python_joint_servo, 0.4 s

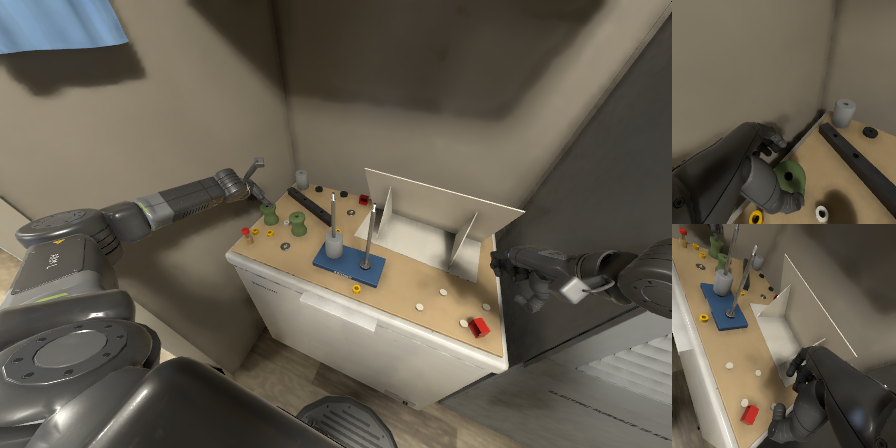R joints 53 56 -45 124 65 -78 24, 418 -187 1074, 0 0 -100, 84 55 0, 26, tips 16 18 107, 17 75 108, 6 43 74, -10 40 66, -21 39 60. L joints 55 70 -66 81 43 -45 99, 563 533 974, 44 -25 -86, -50 -87 0, 70, tips 15 -5 124, 21 -89 126, 4 -89 126, -13 -90 122, -28 -91 109. Torso joints 385. Base. Head 23 44. Camera 67 34 1481, 66 29 -70, 40 -92 0
right.servo_j([0.925, 0.983, -0.777, 2.172, 1.143, -1.355, 0.416])
right.gripper.move(0.026)
right.move_thumb(0.016, 0.018, 0.107)
right.move_index(0.017, 0.075, 0.108)
right.move_middle(0.006, 0.043, 0.074)
right.move_ring(-0.010, 0.040, 0.066)
right.move_little(-0.021, 0.039, 0.060)
left.servo_j([0.959, 1.227, -1.159, 1.415, 0.752, -0.778, 1.722])
left.gripper.move(0.070)
left.move_thumb(0.015, -0.005, 0.124)
left.move_index(0.021, -0.089, 0.126)
left.move_middle(0.004, -0.089, 0.126)
left.move_ring(-0.013, -0.090, 0.122)
left.move_little(-0.028, -0.091, 0.109)
torso.move(0.385)
base.move(0.000, 0.000, 0.000)
head.move(0.409, 0.769)

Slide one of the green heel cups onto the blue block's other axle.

right.move_middle(0.006, 0.044, 0.074)
right.move_ring(-0.010, 0.040, 0.065)
left.servo_j([0.905, 1.191, -1.165, 1.373, 0.696, -0.727, 1.771])
left.move_index(0.021, -0.090, 0.126)
left.move_middle(0.004, -0.090, 0.126)
left.move_ring(-0.012, -0.090, 0.122)
